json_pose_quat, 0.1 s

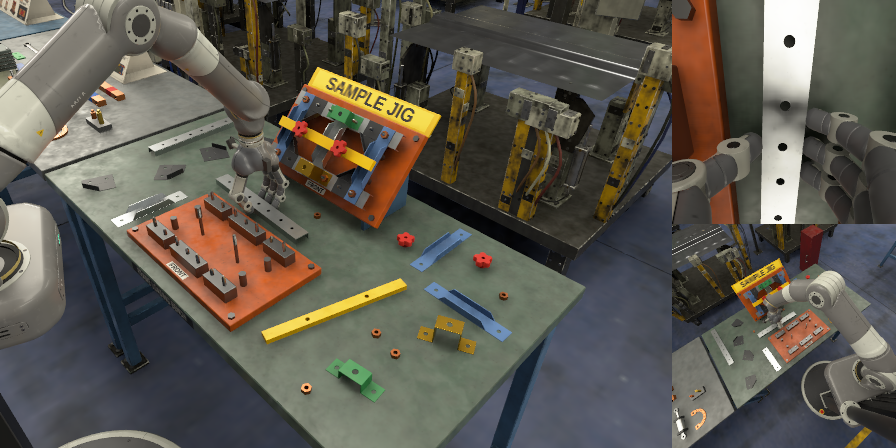R 604 338 25, 3 1 -100, 95 30 3, 38, tips 0 -33 176, 30 28 178, 0 28 178, -30 28 178. Base. Camera 300 -781 812, 34 72 -60, 91 -42 1
{"arm": {"position": [0.604, 0.338, 0.025], "rotation": [0.009, 0.591, 0.807, 0.014], "gripper": 0.038, "thumb": [0.000, -0.033, 0.176], "index": [0.030, 0.028, 0.178], "middle": [0.000, 0.028, 0.178], "ring": [-0.030, 0.028, 0.178]}, "base": [0.000, 0.000, 0.000]}

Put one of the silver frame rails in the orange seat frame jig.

{"arm": {"position": [0.603, 0.338, 0.029], "gripper": 0.020, "thumb": [0.000, -0.011, 0.169], "index": [0.030, 0.019, 0.175], "middle": [0.000, 0.018, 0.175], "ring": [-0.030, 0.018, 0.175]}}
